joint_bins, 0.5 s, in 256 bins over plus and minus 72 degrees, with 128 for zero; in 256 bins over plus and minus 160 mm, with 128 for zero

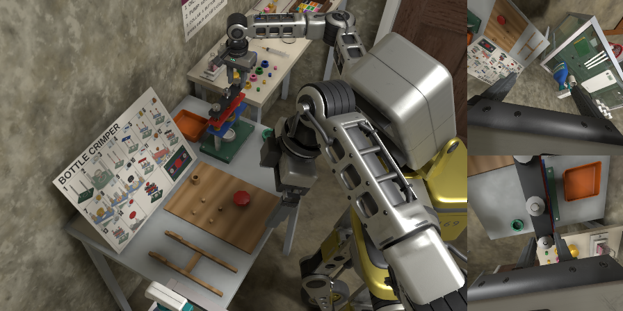R joints 64 92 -65 90 91 -89 119, 351 -545 1007, 0 0 -100, 86 -50 0, 35. L joints -19 147 73 101 136 -97 64, 316 119 1349, 29 -1 -96, 0 100 -1, 110. Torso joints 464. Base. Camera 386 533 1953, -1 -63 -78, -100 3 0

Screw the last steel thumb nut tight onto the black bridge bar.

124 128 131 128 128 128 23 81 128 128 128 128 128 128 128 255 128 128 128 128
